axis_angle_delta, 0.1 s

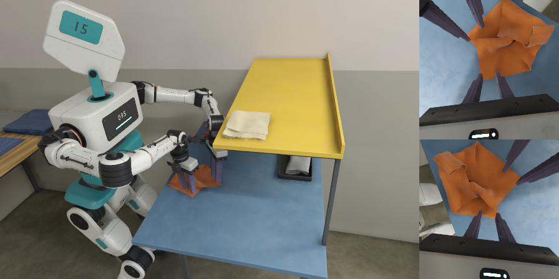R 387 12 32, 2 9 -100, 96 -29 0, 38. L 468 115 31, -7 -7 -100, -66 75 0, 38. Base. Camera 887 -815 841, -36 77 -52, 92 37 -9

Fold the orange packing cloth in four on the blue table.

right position: 0.0 0.0 -0.6; rotation: -0.71 -0.03 0.71 0.7
left position: 0.0 -0.1 -0.6; rotation: 0.03 -0.71 -0.71 0.7
base: 0.0 0.0 0.0
